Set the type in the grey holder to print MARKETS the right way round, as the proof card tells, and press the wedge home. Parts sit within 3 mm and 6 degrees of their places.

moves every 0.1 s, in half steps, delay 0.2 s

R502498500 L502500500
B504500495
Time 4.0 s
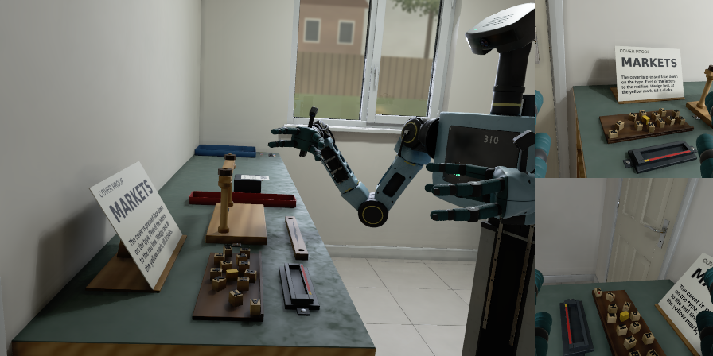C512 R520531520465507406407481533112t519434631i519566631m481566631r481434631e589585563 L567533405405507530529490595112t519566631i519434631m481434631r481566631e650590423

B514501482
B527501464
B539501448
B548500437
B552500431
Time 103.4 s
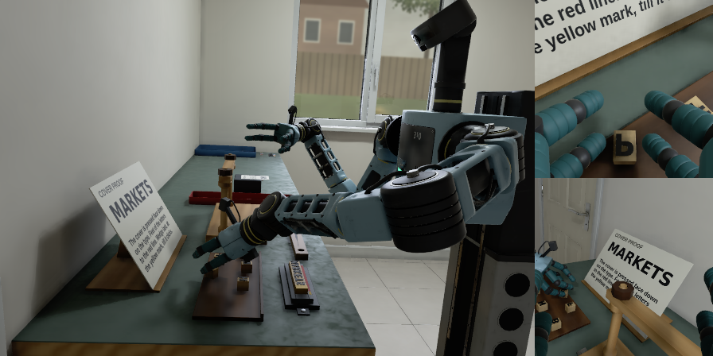C512 R500531554436507424424482562112t519434631i519566631m481566631r481434631e579585570 L471590462433561542553500585028t519522631i519478631m481478631r481522631e552535380

hold
Lt500496500i500505500m500505500r500496500
Lt500496500i500505500m500505500r500496500
Lt500496500m500503500r500496500
Lt500497499i500505498m500505498r500495499
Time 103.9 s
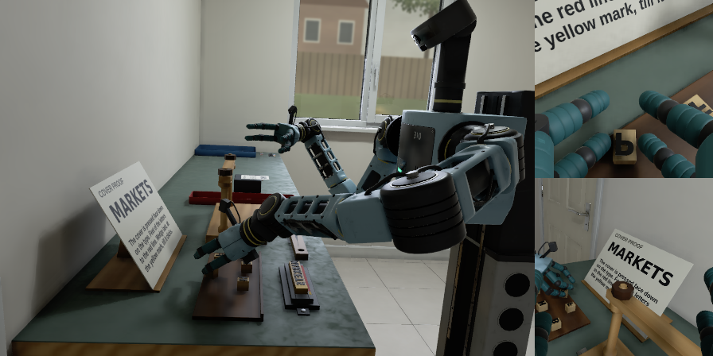C512 R500531554436507424424482562112t519434631i519566631m481566631r481434631e579585570 L471590462433561542553500585018t519517631i519483631m481483631r481518631e552535380

Lt500493497i500513494m500514494r500487495
Lt500489495i500519491m500521491r500481492
L502498500500498500500t500491496i500514493m500518492r500483492
L504490500500494500500t500496498i500506497m500516493r500484493
L504482498500490500500t500503501i500496502m500507497r500493497
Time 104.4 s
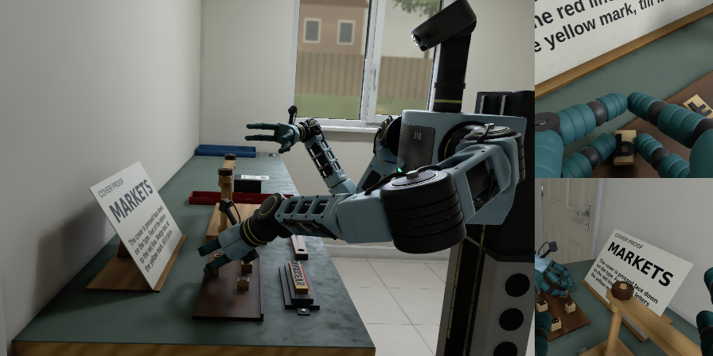C512 R500531554436507424424481562112t519434631i519566631m481566631r481434631e579585570 L471590462433561542553500585000t519508628i519496626m481487630r481516630e552535380

L506480495500478500500t500506502i500492503m500503499r500497499
L507484493498466500500t500505502i500493503
L509490493500458500500t500500501i500500501m500508497r500492497e488516517
L509494491500452500500t500494498i500509496m500515494r500485494
L509496491500452502500t500490496i500514493m500520491r500480491
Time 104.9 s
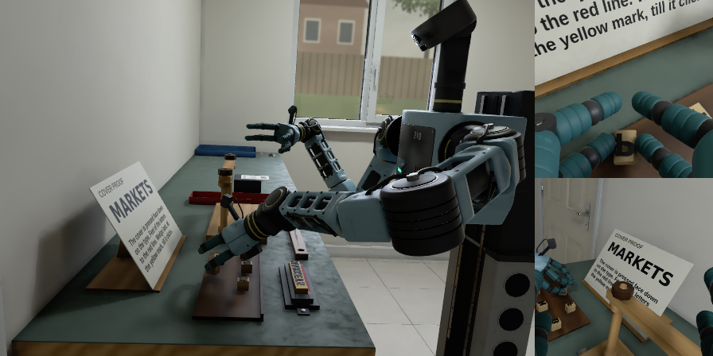C512 R500531553436507424424481562112t519434631i519566631m481566631r481434631e579585570 L472588461428562531540500592007t519513630i519490629m481486630r481516630e552537381

L511498493500452502500t500493497i500510495m500517492r500482493
L511500491500452502500t500506503i500489505m500498501r500499501
L511502493500452500500
L507508493500462500500r500498501
L506514495498474500500r500497500
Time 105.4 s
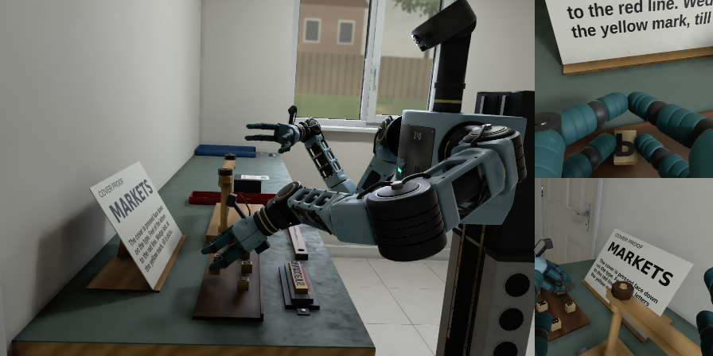C512 R500531554436507424424481562112t519434631i519566631m481566631r481434631e579585570 L473587459421561507509499600006t519513630i519490629m481485631r481517631e548541386

L504516498498486500500r500497500
L504512498r500497500
L502508498m500502500r500497499
Lt500506500i500494500m500496500r500503499
L502502500t500510500i500490500m500491499r500508499
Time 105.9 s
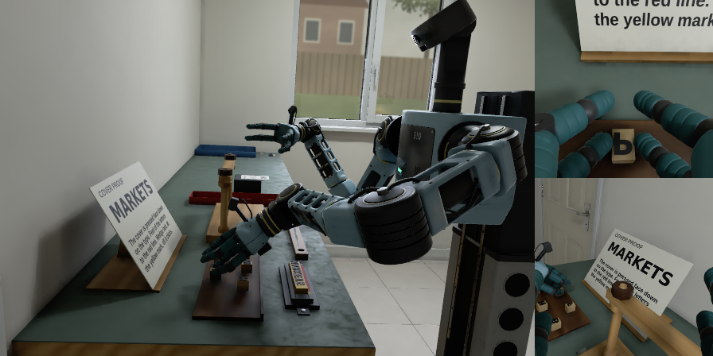C512 R500531554436507424424482562112t519434631i519566631m481566631r481434631e579585570 L474590458421561498497500600013t519515631i519486631m481483632r481515632e546543389

Lt500508500m500490499r500510499
Lm500495499r500507500
Lm500499500r500503500
hold
hold
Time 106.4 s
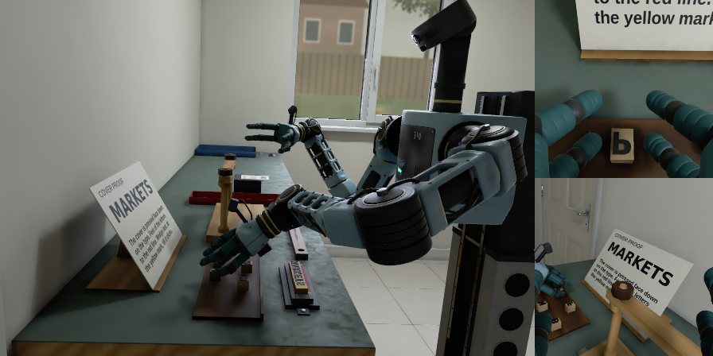C512 R500531554436507424424482562112t519434631i519566631m481566631r481434631e579585570 L474590458421561498497500600032t519524631i519476631m481476631r481524631e546543390

hold
L499470494500504500500
L495442488500510500500
L487422473500522500500
L484422457500534500500t500506500i500494500m500494500r500506500
L483432445500544500500t500509500i500491500m500491500r500509500
L488442439502550500500
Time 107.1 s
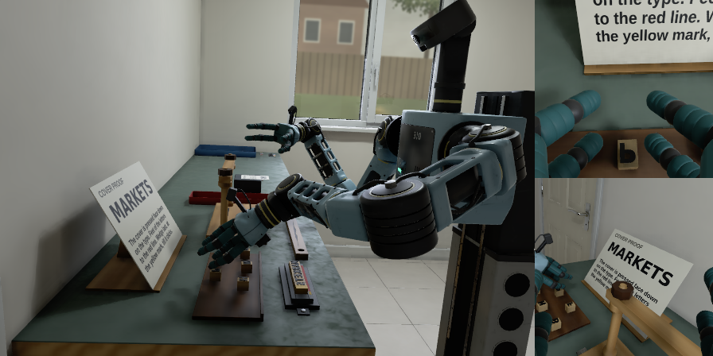C512 R500531554436507424424482562112t519434631i519566631m481566631r481434631e579585570 L472581455421562504506501600034t519525631i519475631m481475631r481525631e549538384

L496452438502552500500
L504460437502552502500
L512466437502552502500
L520474436502552502500
L528482435502552500500
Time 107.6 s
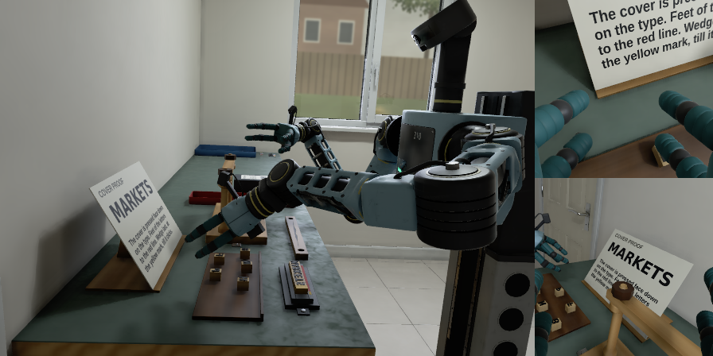C512 R500531553436507424424481562112t519434631i519566631m481566631r481434631e579585570 L471572444428562530539500592049t519533631i519467631m481467631r481533631e562530371

L536488434502552502500
L542494434502552502500
L550500433500552502500
L558506434500552500500
L568514435502554500500
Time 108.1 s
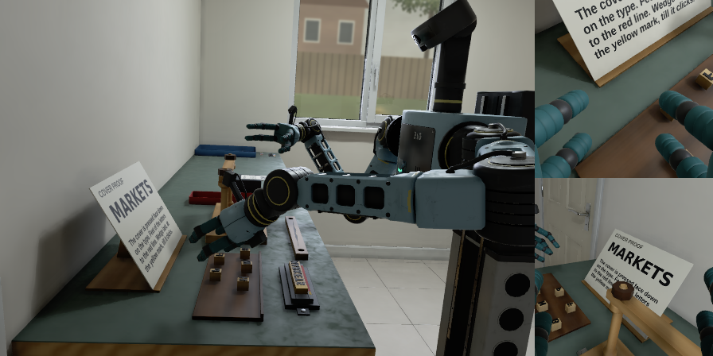C512 R500531553436507424424481562112t519434631i519566631m481566631r481434631e579585570 L478570432442562553568500573049t519533631i519467631m481467631r481533631e575526364

L578520436502554500500
L584526435502552500500
L579526444502546500500
L568526455502538500500
L547518471
